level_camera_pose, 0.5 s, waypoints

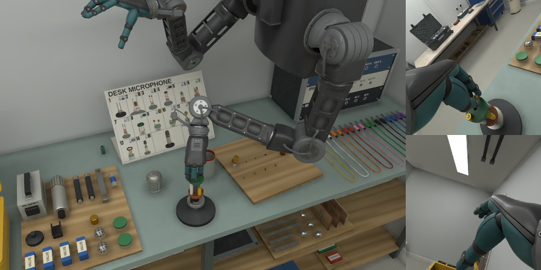R -251 380 926, -57 57 -59, -59 -79 -19, 96, tips 15 -12 123, 21 106 124, 4 106 125, -13 107 122. L -20 822 828, -1 100 0, 6 0 100, 2, tips 15 -37 125, 25 -54 127, 6 -54 125, -11 -43 56. Base. Camera 1009, 1 62 78, 100 -2 0
R437595482443557441441421481096t500500500i500500500m500500500r500500500 L495706457499600500506500600002t500500500i500500500m500500500r500500500 B500500500

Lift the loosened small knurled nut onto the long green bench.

L495705457499600500506500600000t503492497i497508497m500502499
